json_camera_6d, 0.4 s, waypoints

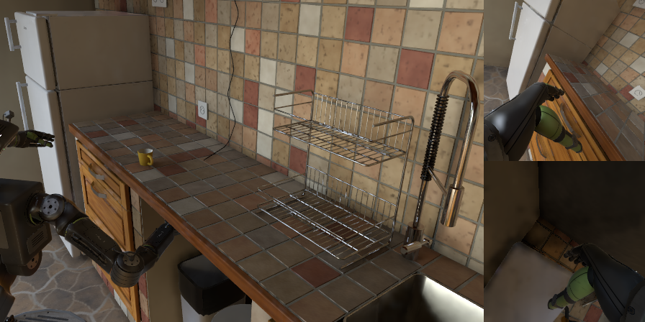R -89 221 1704, 62 38 68, 52 -85 0, 92, tips 15 -6 124, 21 101 126, 4 100 125, -12 100 122, -27 98 106. L -806 -83 1744, 86 27 44, 35 33 -88, 96, tips 15 12 123, 21 -106 124, 4 -106 125, -13 -107 122, -28 -104 102. Camera 1578, 2 -93 -38
{"right": {"position": [-0.089, 0.221, 1.704], "rotation": [-0.582, -0.355, 0.731, 0.521, -0.854, 0.000], "gripper": 0.092, "thumb": [0.015, -0.006, 0.124], "index": [0.021, 0.101, 0.126], "middle": [0.004, 0.100, 0.125], "ring": [-0.012, 0.100, 0.122], "little": [-0.027, 0.098, 0.106]}, "left": {"position": [-0.806, -0.083, 1.744], "rotation": [0.379, -0.907, -0.185, 0.353, 0.327, -0.877], "gripper": 0.096, "thumb": [0.015, 0.012, 0.123], "index": [0.021, -0.106, 0.124], "middle": [0.004, -0.106, 0.125], "ring": [-0.013, -0.107, 0.122], "little": [-0.028, -0.104, 0.102]}}

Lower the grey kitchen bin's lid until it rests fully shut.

{"right": {"position": [-0.067, 0.229, 1.727], "rotation": [-0.583, -0.334, 0.741, 0.514, -0.858, 0.017], "gripper": 0.090, "thumb": [0.015, -0.004, 0.124], "index": [0.021, 0.098, 0.126], "middle": [0.004, 0.098, 0.125], "ring": [-0.012, 0.099, 0.122], "little": [-0.028, 0.098, 0.106]}, "left": {"position": [-0.806, -0.083, 1.744], "rotation": [0.378, -0.907, -0.185, 0.353, 0.326, -0.877], "gripper": 0.096, "thumb": [0.015, 0.012, 0.123], "index": [0.021, -0.106, 0.124], "middle": [0.004, -0.106, 0.125], "ring": [-0.013, -0.107, 0.122], "little": [-0.028, -0.104, 0.102]}}
